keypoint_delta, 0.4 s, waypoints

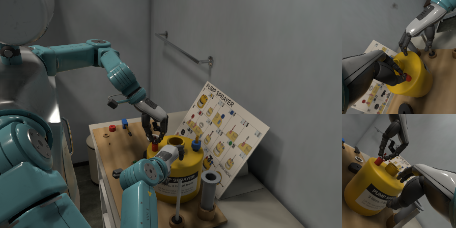R 28 530 656, 26 85 46, 41 -52 75, 70, tips 15 4 124, 24 89 125, 7 89 126. L -29 490 756, 4 100 -1, -98 4 20, 0, tips 15 -36 125, 16 -58 125, 7 -44 69. Base. Camera 696, 2 47 88, 100 -5 0

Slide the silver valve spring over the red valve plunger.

R500500500502497503498502497t500500500i500500500m500500500 L500501500505501499496501501t500496500i500503500m500500499 B500500500
